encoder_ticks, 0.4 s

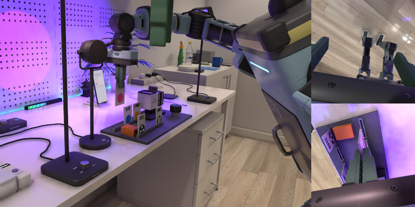R joints -36 130 70 91 104 -86 -28, 560 -324 181, 1 1 -100, 91 -42 0, 2. L joints 161 50 -88 115 -53 106 -109, 377 221 369, 0 0 -100, 0 -100 0, 110. Torso joints 332. Base. Camera 341 666 380, 9 -96 -25, -99 -10 5
1634,3521,2845,3081,3228,1068,1730,2,3875,2616,1047,3359,1444,3260,811,110,332,0,0,2048

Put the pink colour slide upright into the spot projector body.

1712,3433,2825,3093,3238,1000,1910,0,3875,2616,1047,3359,1444,3260,812,110,332,0,0,2048
